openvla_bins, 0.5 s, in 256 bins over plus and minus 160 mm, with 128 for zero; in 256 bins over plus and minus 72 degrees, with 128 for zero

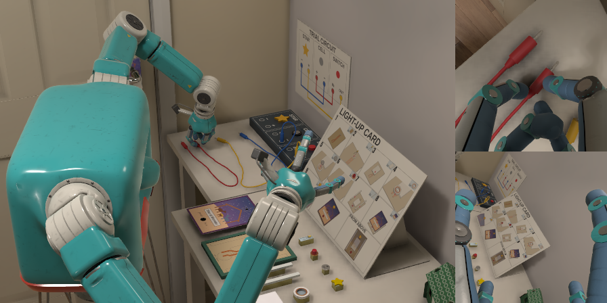R 136 36 1400, 30 -38 88, 94 24 -22, 126, tips 0 -73 123, 72 0 123, 0 72 123, -72 0 123. L -88 -29 2350, -13 69 71, -45 -68 57, 0, tips 0 25 123, 13 0 123, 0 17 79, -13 0 123. Base. Camera 1159, -2 -87 -50

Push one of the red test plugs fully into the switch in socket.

128 128 128 128 128 128 255 128 128 128 128 128 128 128 128 128 128 128 128 128 133 132 141 123 133 0 128 128 128 128 128 128 128 128 128 128 128 128 128 128 128
